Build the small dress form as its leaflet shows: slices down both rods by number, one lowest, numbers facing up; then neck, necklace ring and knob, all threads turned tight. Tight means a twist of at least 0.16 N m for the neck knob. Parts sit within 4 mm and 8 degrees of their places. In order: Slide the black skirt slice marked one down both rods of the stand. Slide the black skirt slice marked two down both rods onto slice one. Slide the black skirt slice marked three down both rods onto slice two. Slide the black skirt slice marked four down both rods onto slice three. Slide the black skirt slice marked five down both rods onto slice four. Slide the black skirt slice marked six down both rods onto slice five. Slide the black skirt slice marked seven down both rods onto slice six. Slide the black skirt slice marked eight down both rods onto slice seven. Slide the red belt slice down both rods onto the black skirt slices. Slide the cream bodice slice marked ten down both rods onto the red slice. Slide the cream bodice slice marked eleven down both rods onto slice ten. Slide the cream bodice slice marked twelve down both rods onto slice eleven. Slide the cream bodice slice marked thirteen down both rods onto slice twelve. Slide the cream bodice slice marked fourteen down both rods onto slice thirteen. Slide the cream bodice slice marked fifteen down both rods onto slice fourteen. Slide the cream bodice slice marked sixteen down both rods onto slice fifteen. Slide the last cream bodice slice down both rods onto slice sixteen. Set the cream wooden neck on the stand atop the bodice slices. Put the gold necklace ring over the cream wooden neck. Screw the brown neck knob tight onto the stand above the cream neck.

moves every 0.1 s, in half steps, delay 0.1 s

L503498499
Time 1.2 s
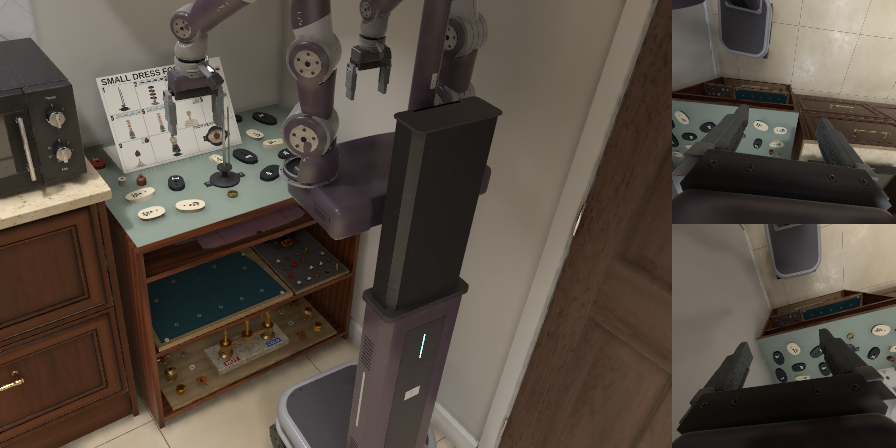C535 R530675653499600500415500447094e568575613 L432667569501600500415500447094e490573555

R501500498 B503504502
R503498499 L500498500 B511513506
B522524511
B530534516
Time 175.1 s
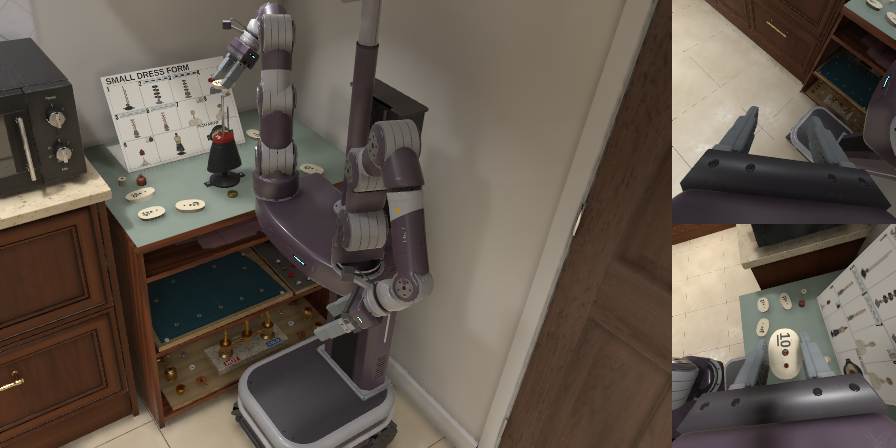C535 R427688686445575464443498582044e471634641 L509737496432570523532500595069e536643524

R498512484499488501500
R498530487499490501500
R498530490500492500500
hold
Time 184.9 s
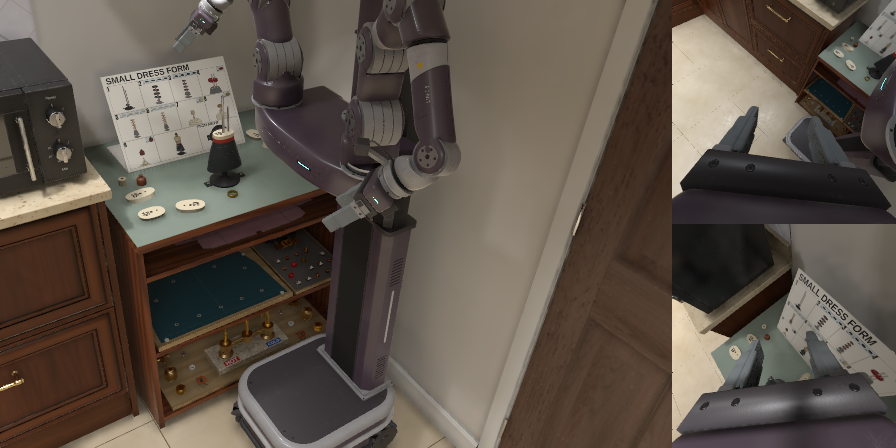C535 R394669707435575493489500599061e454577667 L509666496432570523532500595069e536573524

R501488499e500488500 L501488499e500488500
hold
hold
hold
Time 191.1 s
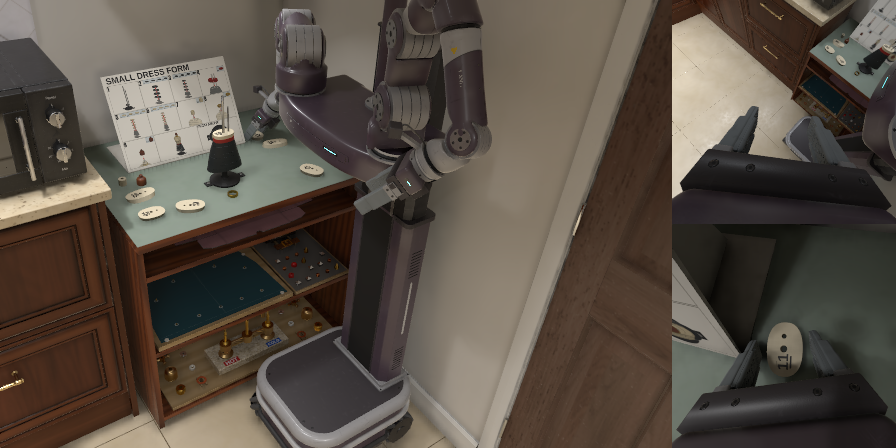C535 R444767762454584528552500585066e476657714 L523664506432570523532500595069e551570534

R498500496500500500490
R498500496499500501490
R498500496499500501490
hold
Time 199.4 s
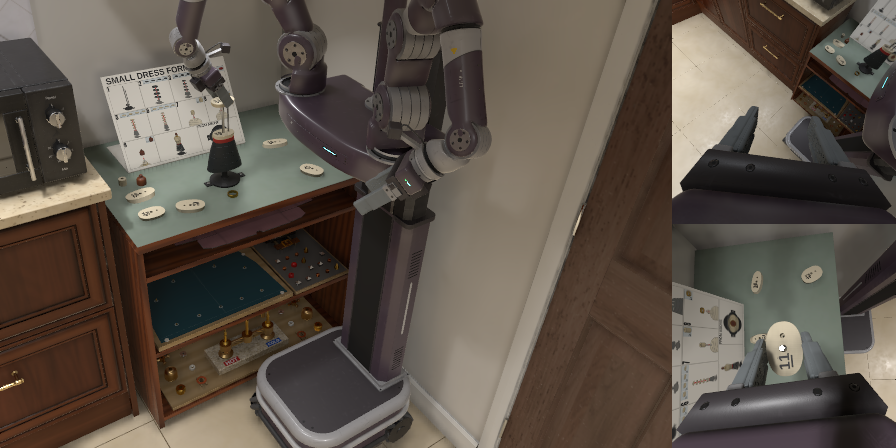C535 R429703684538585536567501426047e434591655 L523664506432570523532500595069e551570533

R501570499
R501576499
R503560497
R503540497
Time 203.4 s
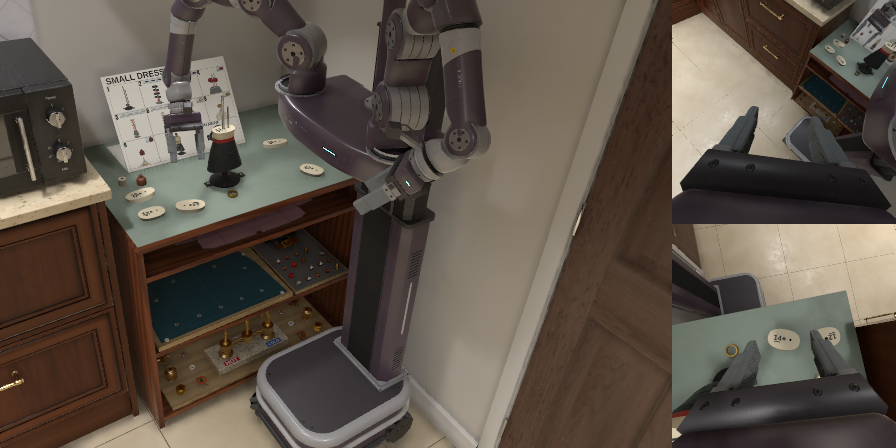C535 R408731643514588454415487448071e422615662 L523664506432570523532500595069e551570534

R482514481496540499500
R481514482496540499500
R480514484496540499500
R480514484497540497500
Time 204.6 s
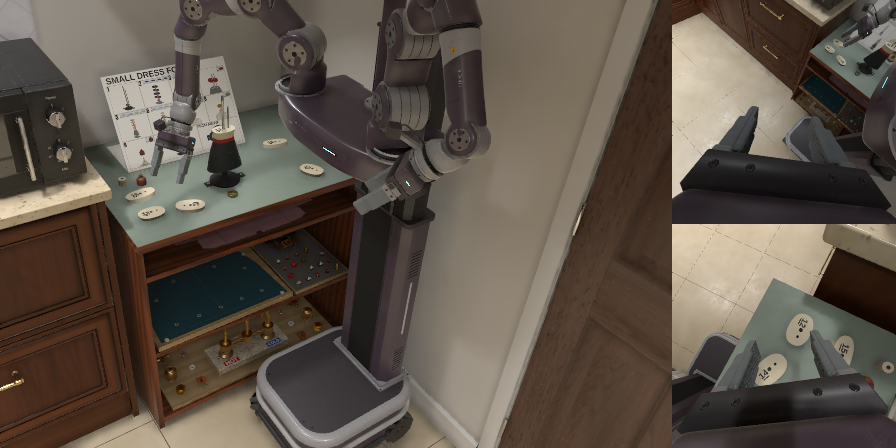C535 R393741633476584451406493533071e422625658 L523664506432570523532500595069e551570534

R481516491497540497500e498516482
R481518491498540496500e492516479
R483520492498540496500e495518476
R484522493498540496500e502522474 Le499502504
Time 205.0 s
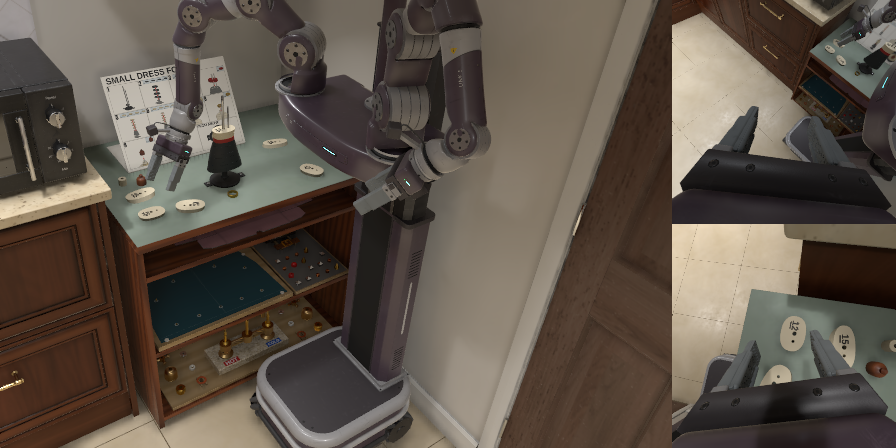C535 R389745631465584458420497559071e421628654 L523664506432570523532500595069e551569534

R486522495497536497500
R490516496499526499500
R496516496500518500500
R499526499500514500500
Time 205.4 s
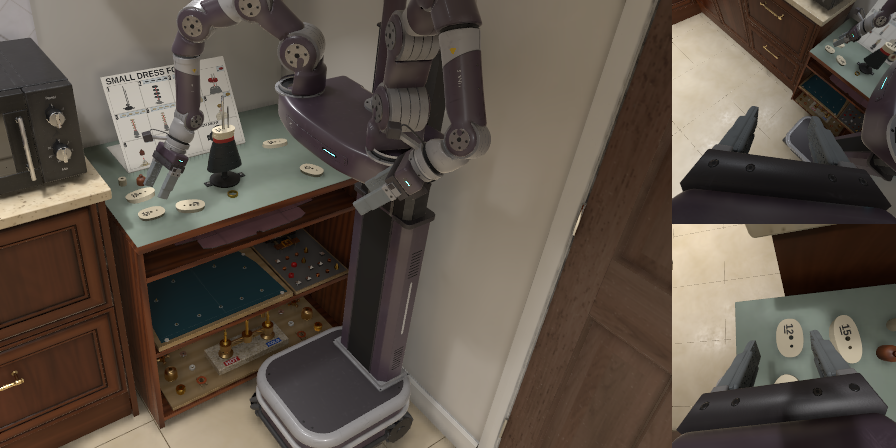C535 R386749630458584465435500576071e422632649 L523664505432570523532500595069e551570534

R499536499500514500500
R499526499
hold
hold
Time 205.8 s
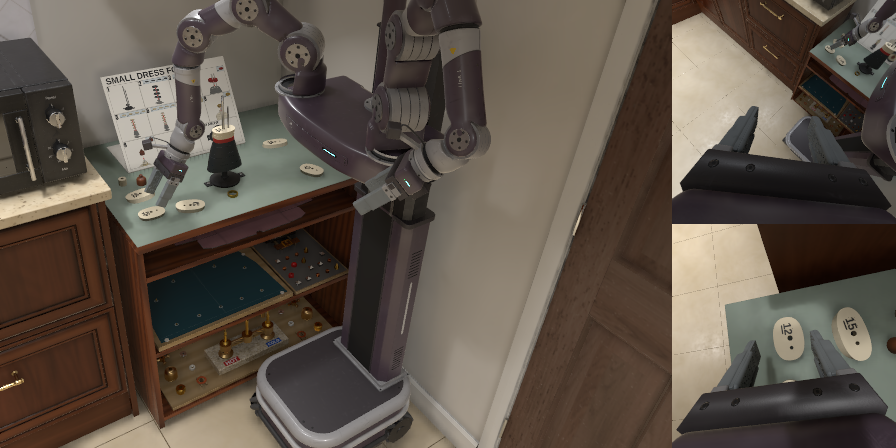C535 R385755629456584468441500581071e422638647 L522664506432570523532500595069e551570534

hold
hold
R501500501
hold
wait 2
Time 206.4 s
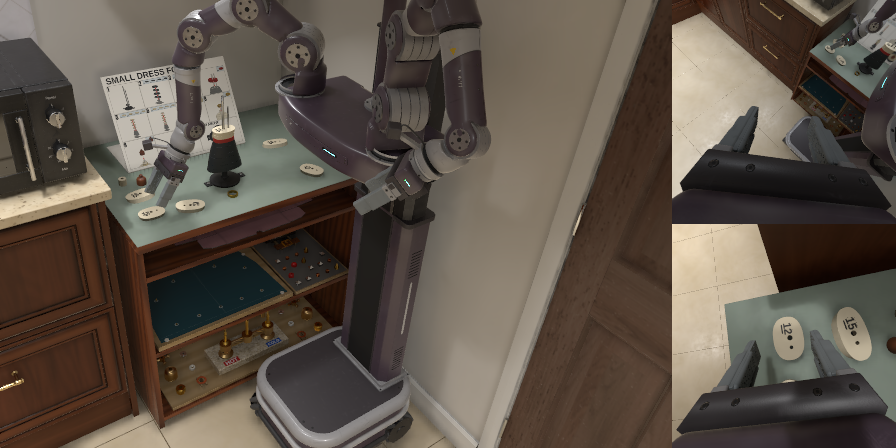C535 R385755629456584468441500581071e422638647 L523664506432570523532500595069e551570534

R493516496
R483536492
R480546492
R481544494
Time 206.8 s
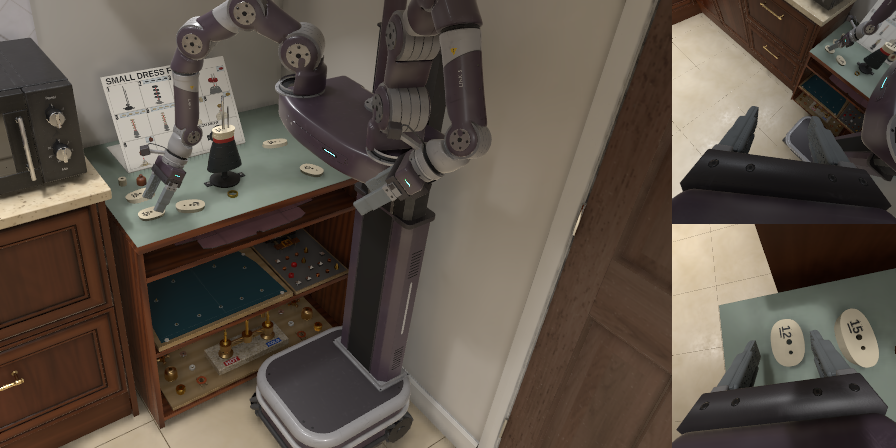C535 R383760628456584468441500581071e421642646 L523664505432570523532500595069e551570534

R490532496
R499522499
R501510501
hold
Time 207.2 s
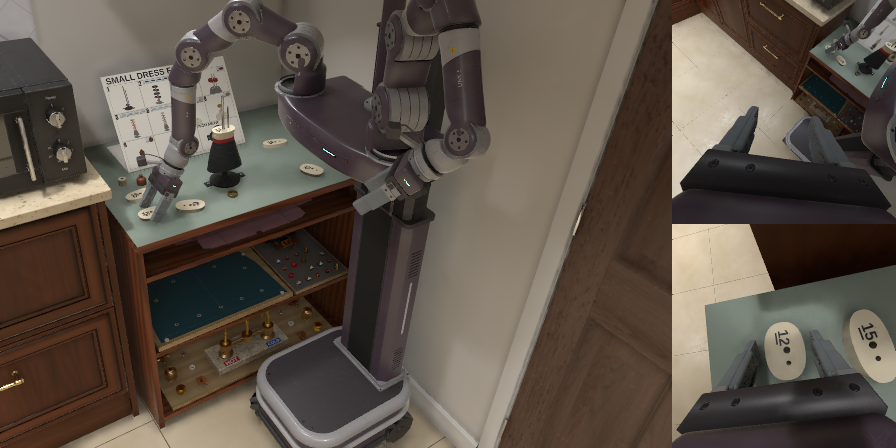C535 R381767627456584468441500581071e420650645 L522664505432570523532500595069e551570534

R501500501500500500460
R501500501501500499460
R501500501499500499460
R503500500499500499490
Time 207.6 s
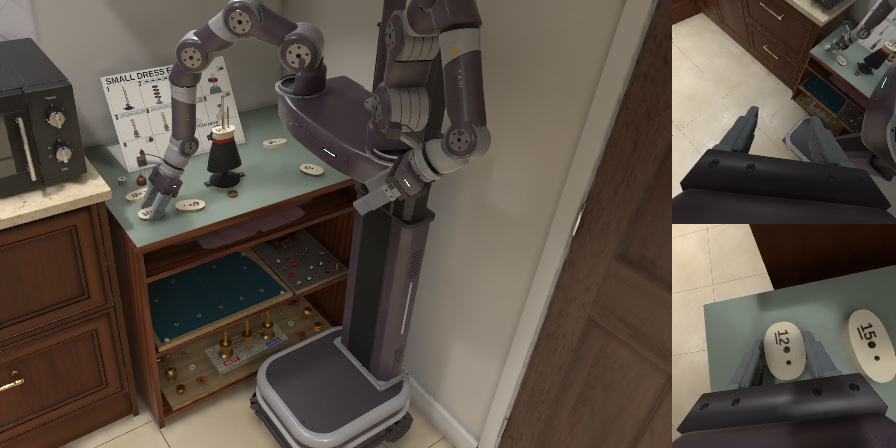C535 R381767628456584468441499581053e420651645 L522664506432570523532500595069e551570534

R503500500500500500490
R503502500500500500490
hold
hold
hold
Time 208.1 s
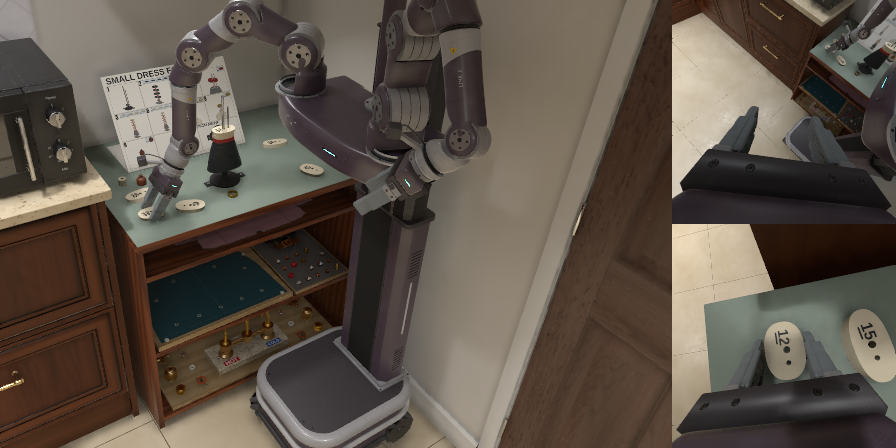C535 R381767628456584468441500581052e420651645 L523664505432570523532500595069e551570534

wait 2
R501480499
R501460501
R507438512499500499500
R519428523497498497500
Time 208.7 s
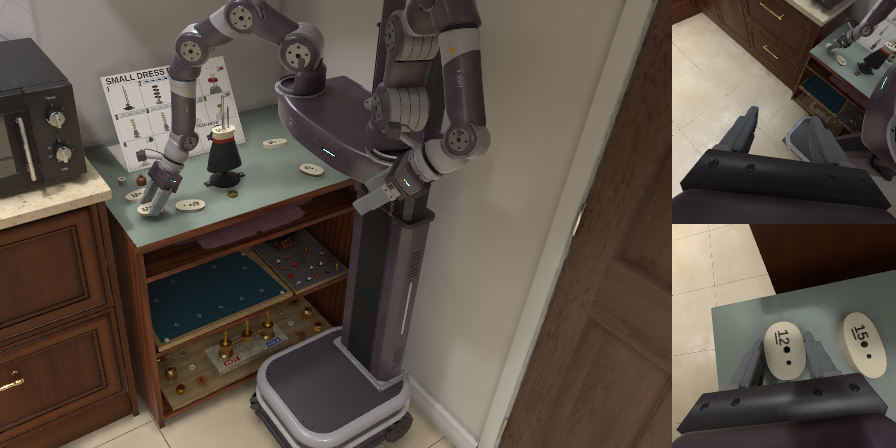C535 R381761628456584468441500581052e420647645 L522664505432570523532500595069e551570534

R531418534497496497500
R540416543496496496500
R547416547494496497500
R550418547494496497500
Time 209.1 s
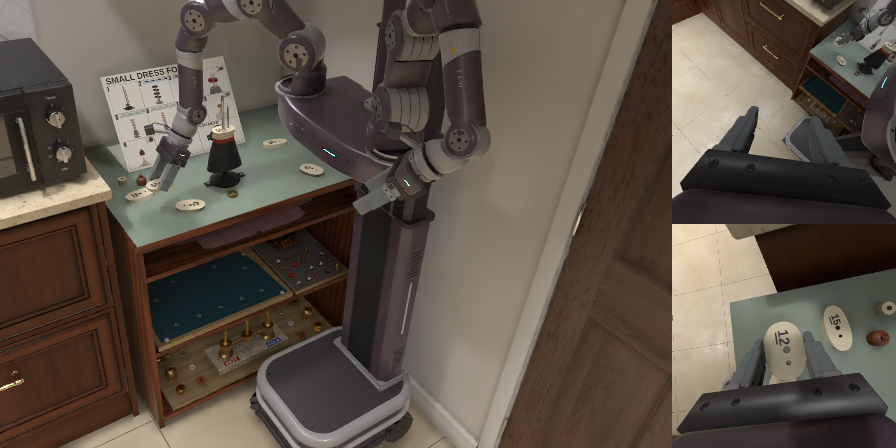C535 R388744636458584466440503580052e423630652 L523664506432570523532500595069e551570534

R552420546496498496500
R552422546496498496500
R555422546
R557422545
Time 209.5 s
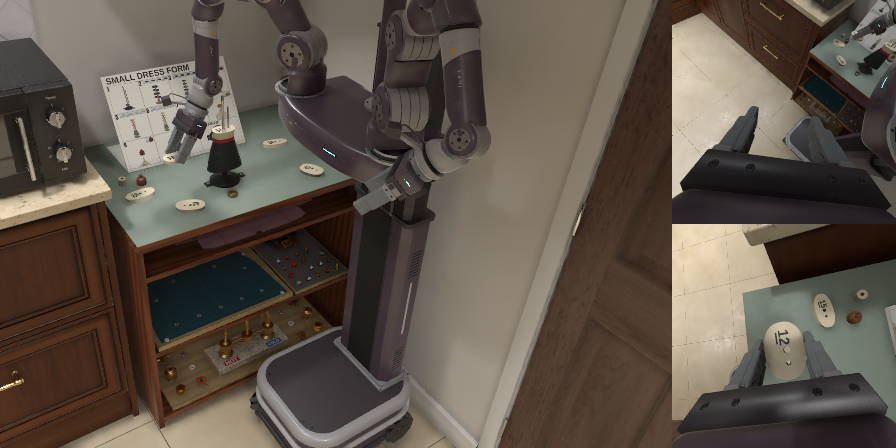C535 R399727647460584463439506579052e431613663 L523664506432570523532500595069e551570534

R558424543499498499500
R559424542
R559426542499498501500
R562426542
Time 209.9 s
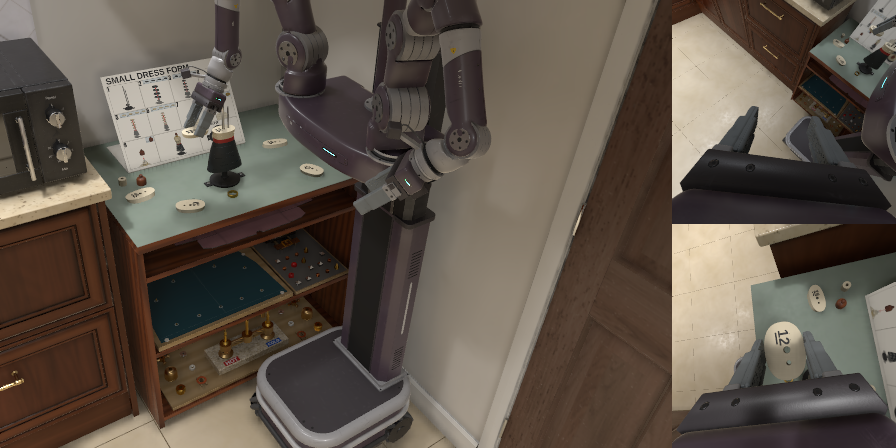C535 R412711656460584463439506579052e444597670 L523664506432570523532500595069e551570534

R564428543501500501500
R565432545
R565438550504502501500
R560448553504502501500e562456504
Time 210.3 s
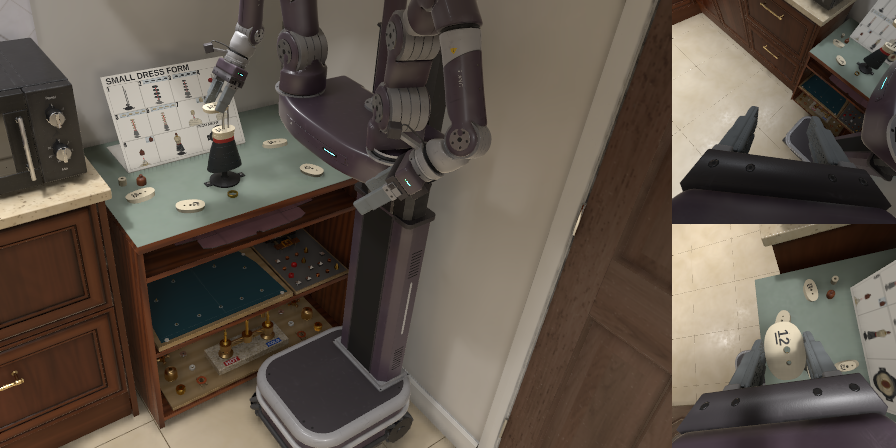C535 R426696666458584464439504579052e460583672 L523664506432570523532500595069e551570534

R544466544503502500500e541472506
R529482533e523486508 Le500502503
R524494539504502498500e520496511
R527494547504502498500e523500513
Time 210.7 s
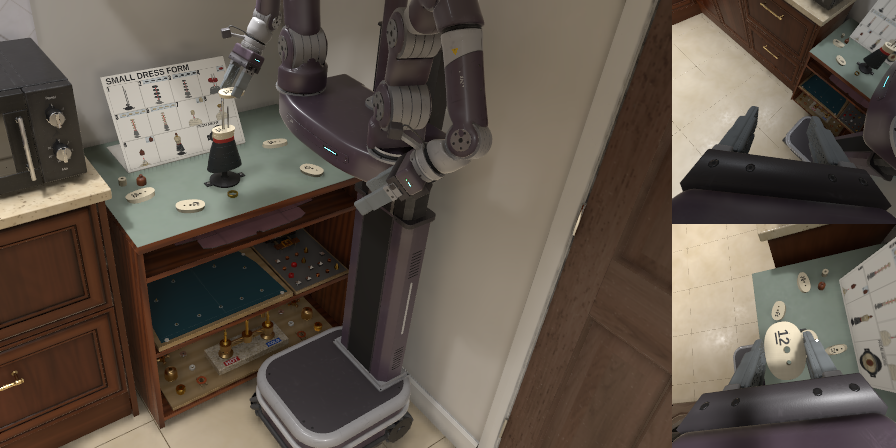C535 R436690675457584467440502580052e470577673 L523664506432570523532500595069e551569533

R519494535e514500511
Re504500504
hold
R499500499
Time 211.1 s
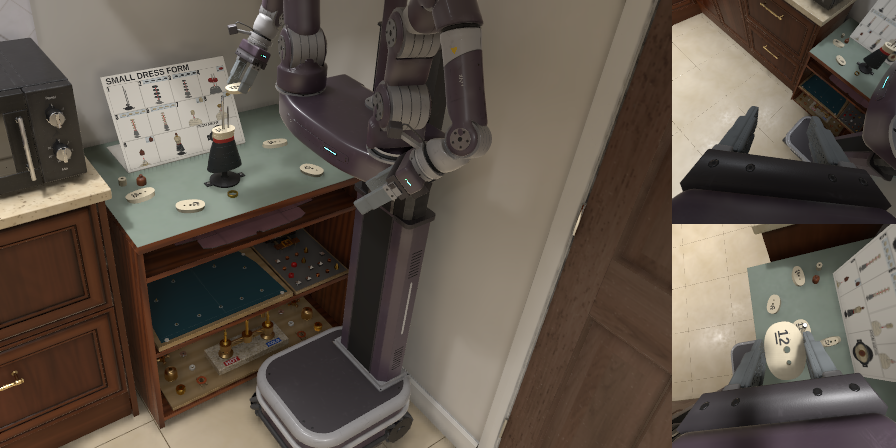C535 R439689681458585468441501581052e473577675 L523664506432570523532500595069e551570534

hold
hold
hold
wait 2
R499498499
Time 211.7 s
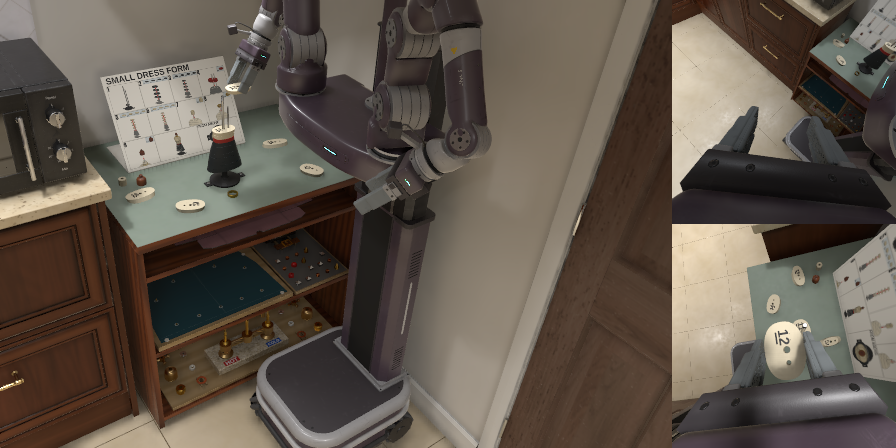C535 R439689681458585468441501581052e473577675 L523664506432570523532500595069e551570534

hold
R499500499
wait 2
R484500502
R466500504
R452506507
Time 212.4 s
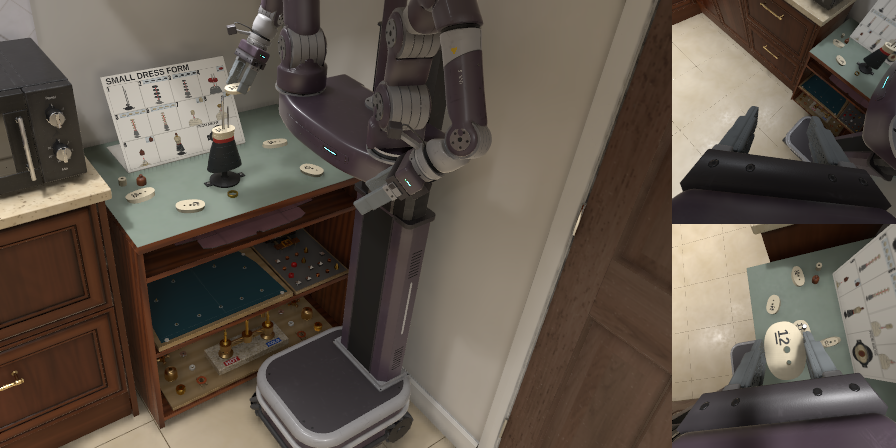C535 R437689681458585468441501581052e472577675 L523664506432570523532500595069e551570534

R448510509501502501500
R462508505
R482506502
R494510500
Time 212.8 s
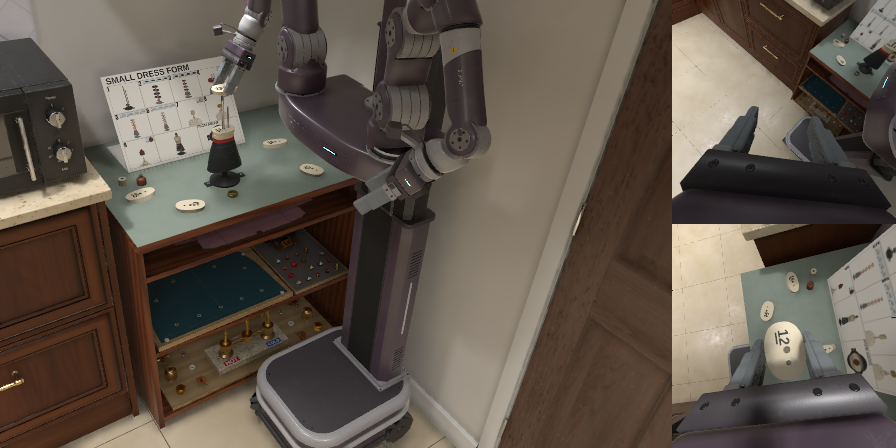C535 R428691683458585469441501581052e466579677 L523664506432570523532500595069e551570534

R497514500
R497510500
R499504499
hold
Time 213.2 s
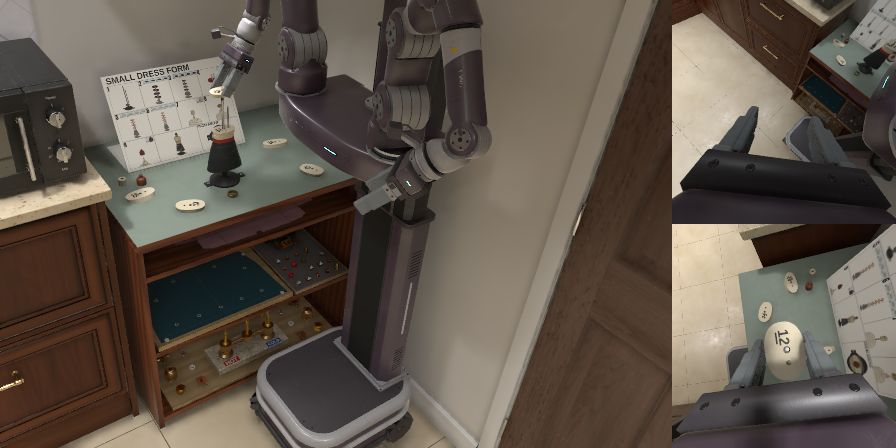C535 R427694683457585469441500581052e465581678 L523664506432570523532500595069e551570534

hold
hold
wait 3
R501498499499500501500
R501498499499498501500
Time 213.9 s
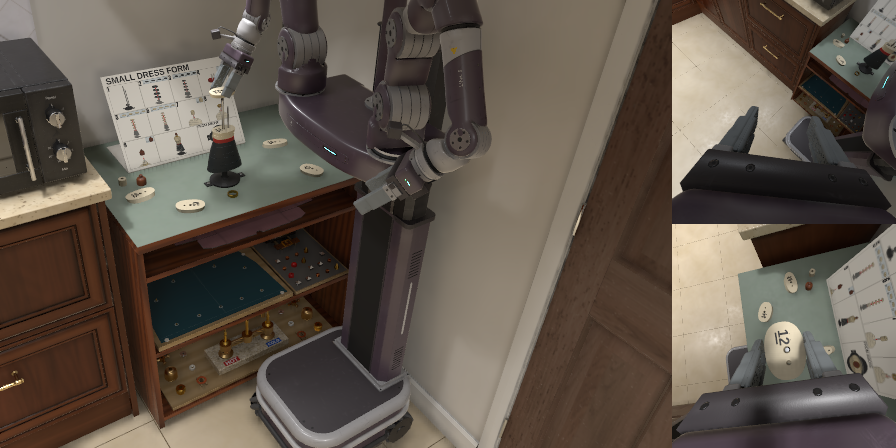C535 R427694683457585469441500581052e465581678 L523664506432570523532500595069e551570534

R501502499499498501500
R501506499
R500512500
R499514499
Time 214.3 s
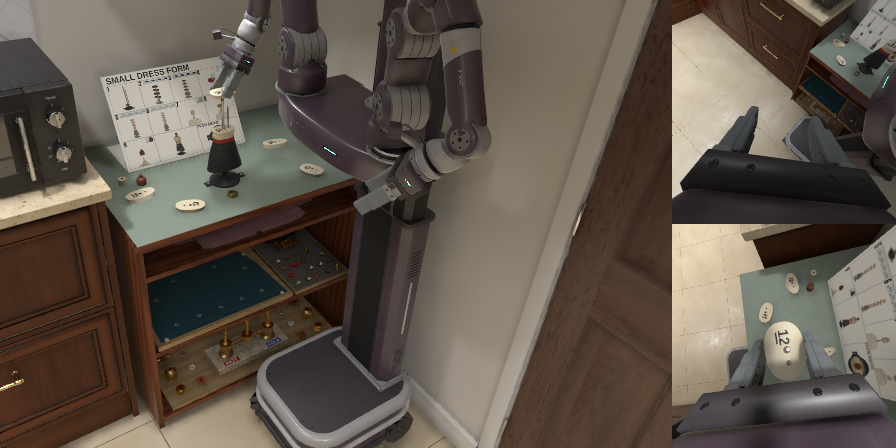C535 R427695683457584468441500581052e465582679 L523664506432570523532500595069e551570534

hold
R501502499
hold
hold
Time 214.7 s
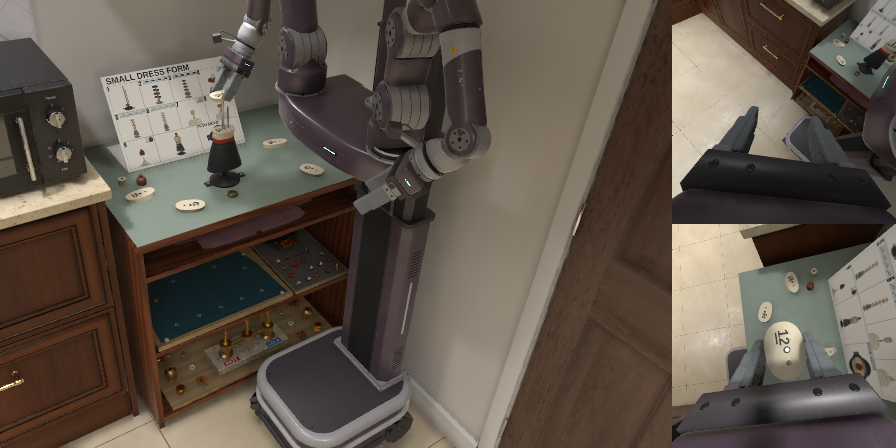C535 R427697683457584468441500581052e464584680 L523664506432570523532500595069e551570534

R499510499
R499524499
R500534500
R500540500
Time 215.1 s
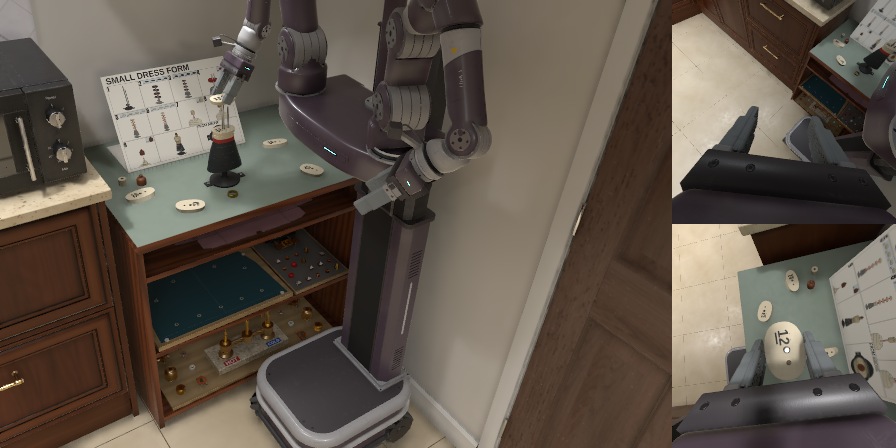C535 R427700682457584468441501580052e463586682 L523664506432570523532500595069e551570534

R501548499
R501556499
R501558499
R501554499
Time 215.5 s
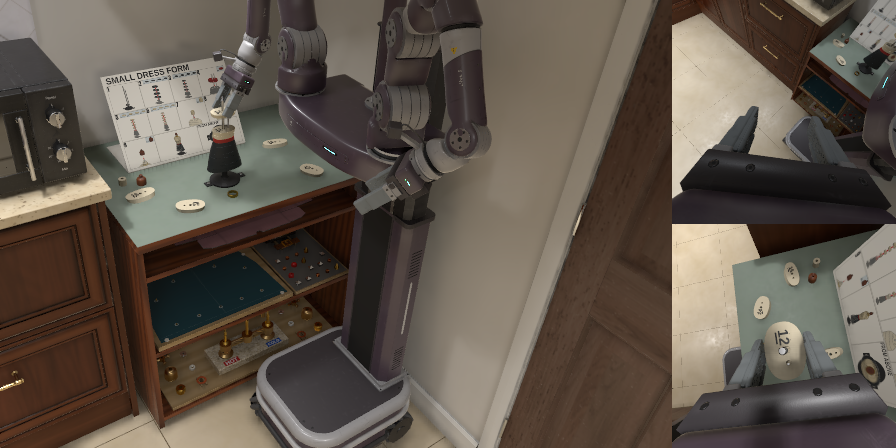C535 R427712683457584467441501580052e460595687 L523664506432570523532500595069e551570534

R501544499
R501534499
R501520499
R501510499500500500517
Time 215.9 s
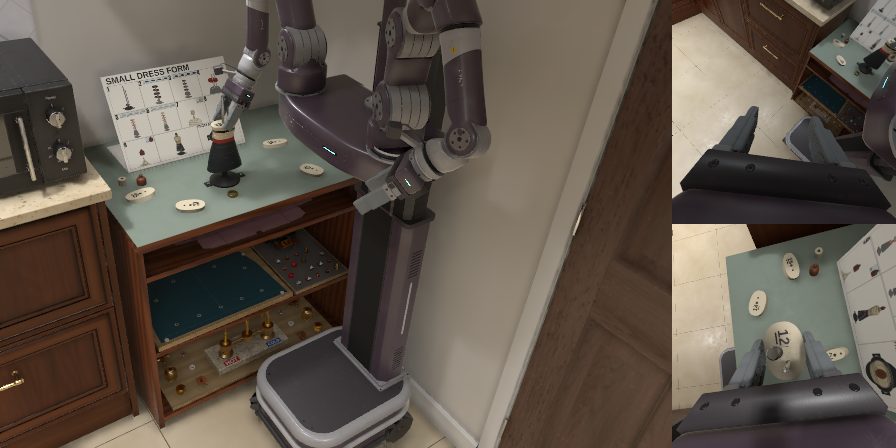C535 R427721683456584468441500581052e458604691 L523664506432570523532500595069e551570534

hold
hold
hold
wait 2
R509482505
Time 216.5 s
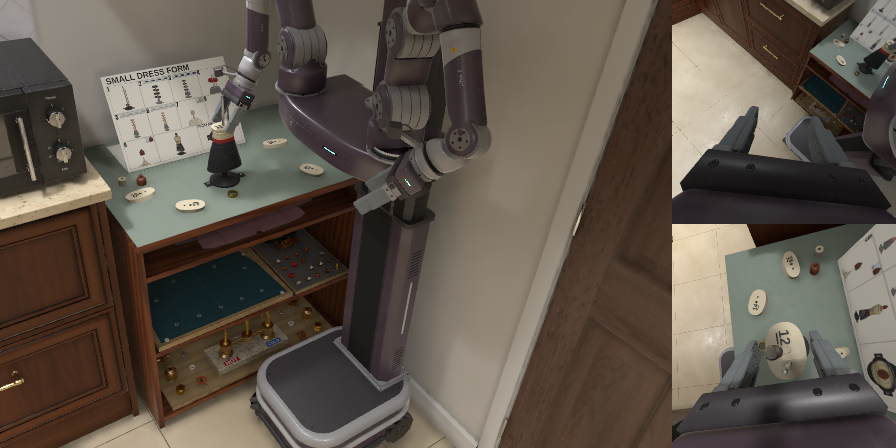C535 R427722683456584468441500581069e458605692 L523664506432570523532500595069e551570534

R519464512
R532458519503492500500
R542466523503484500500
R549484524504474501500
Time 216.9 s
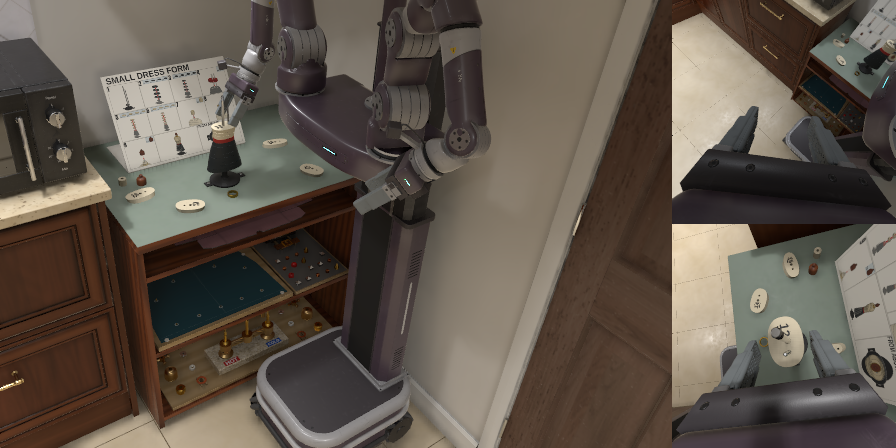C535 R431716685457584468439500579069e462600691 L523664506432570523532500595069e551570534

R552504518501466501500
R550516514503460500500
R547520511501460499500
R547520508501460499500
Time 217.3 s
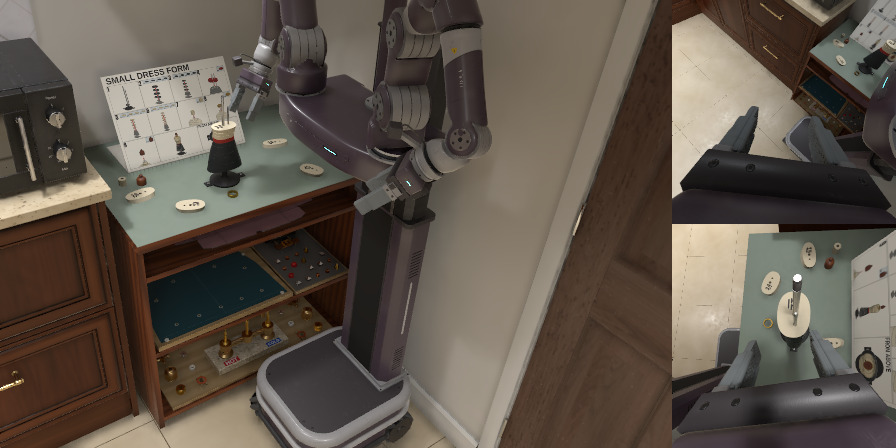C535 R442715690465585461423497564069e468600696 L523664506432570523532500595069e551570534

R548522507501462499500
R547522506503462497500
R544522506503460497500
R544522506501460499500
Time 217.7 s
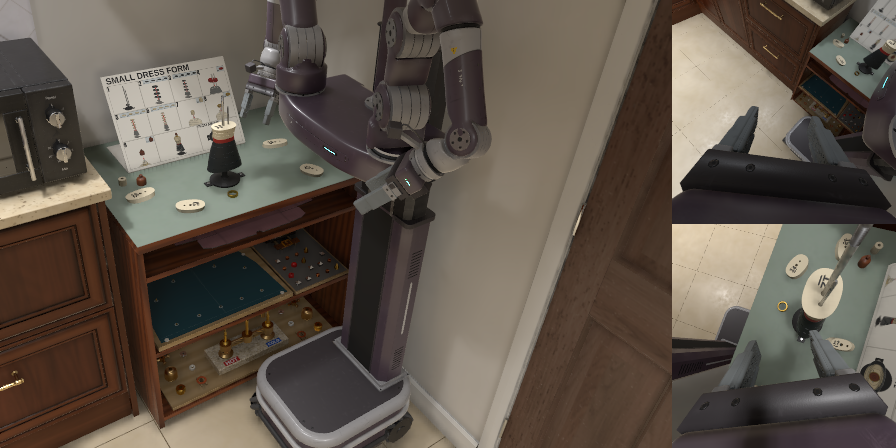C535 R452720692477586454408497540069e470604700 L523664506432570523532500595069e551570534

R543524507501462499506
R543524507501462496500
R543522507501460496500
R543522507500460497500
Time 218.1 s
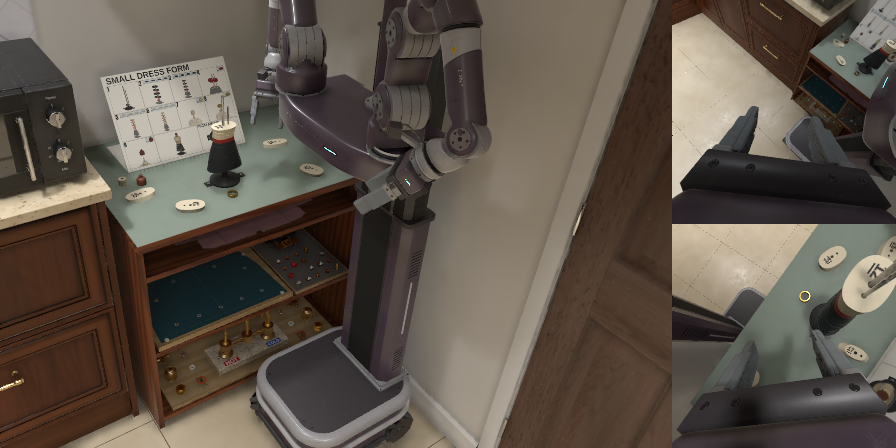C535 R461725693492586450401498513075e471609704 L523664506432570523532500595069e551570534

R540524507500460497500
R540524507500460497500
R541524509500460497500
R540524510500460497500
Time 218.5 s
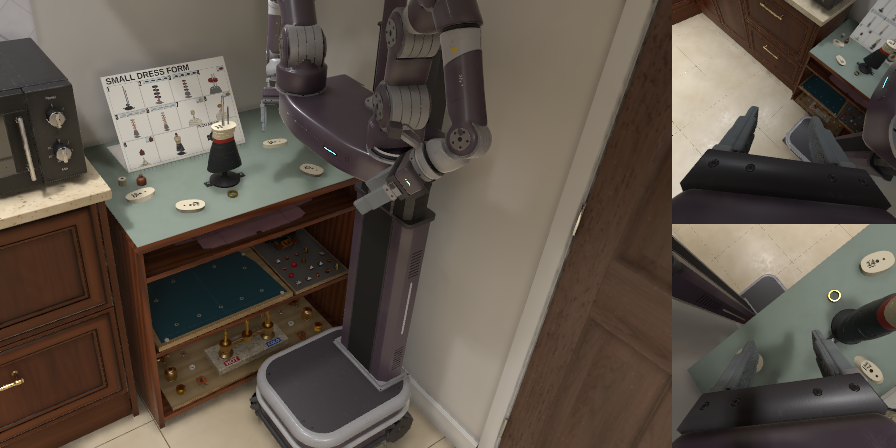C535 R470730695508586450401500484075e470614706 L523664506432570523532500595069e551570534

R540522510501462499500
R539524512501462499500
R539524512500460497500
R539524512498460496500
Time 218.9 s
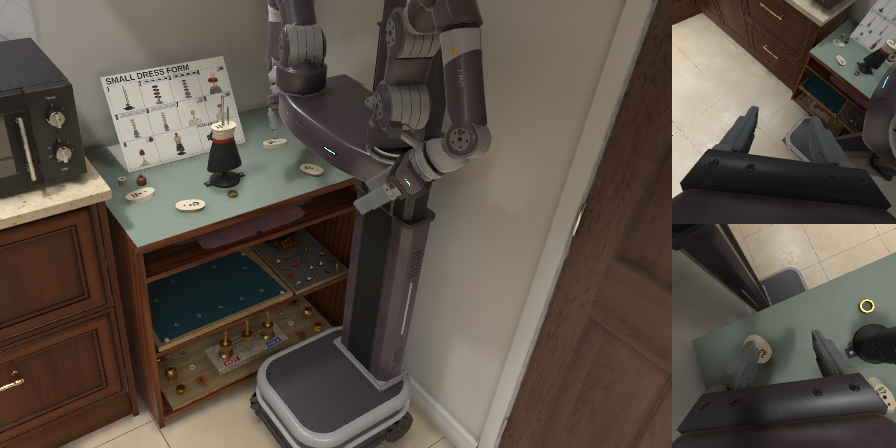C535 R479735698522586454410501457075e470619707 L523664506432570523532500595069e551570534

R537526513500460497500
R536528512499460499500
R534528513499460499500
R533530515499460499500
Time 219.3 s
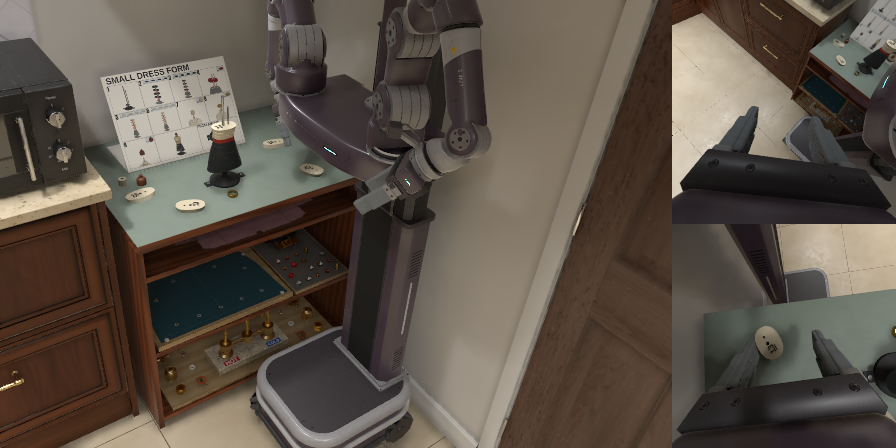C535 R487741701536585461426501433075e470625708 L523664506432570523532500595069e551570534

R532532513499464499500
R523526508499472499500
R513522504500482500500
R510532504500486500500
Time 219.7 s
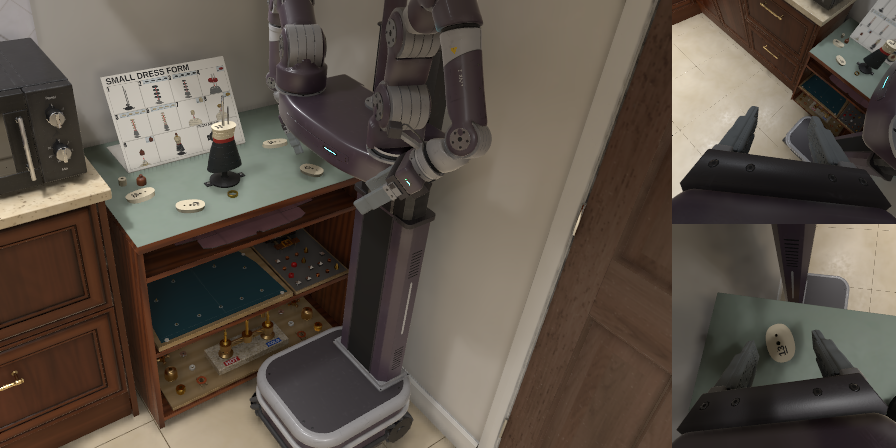C535 R494747704545584470444500417075e471631709 L523664506432570523532500595069e551570534

R511544502500488500500
R507532501500492500500
hold
R499500499
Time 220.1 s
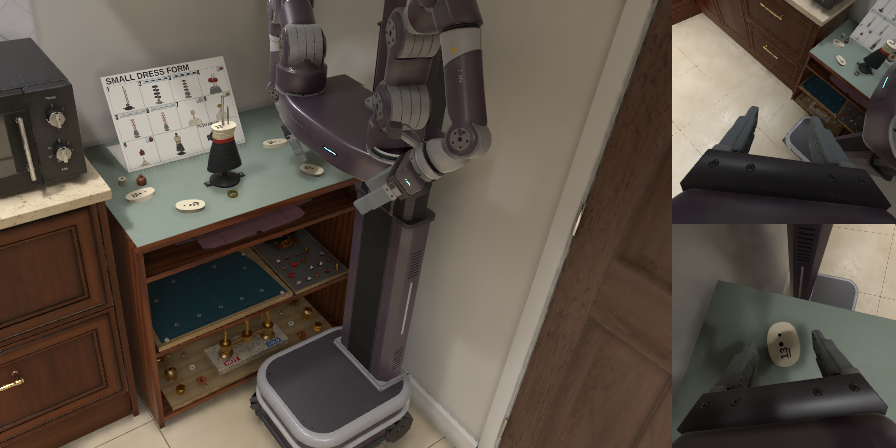C535 R496755705547584473451499413075e471638709 L523664506432570523532500595069e551570534

hold
hold
R504518498500498500500
R511536497
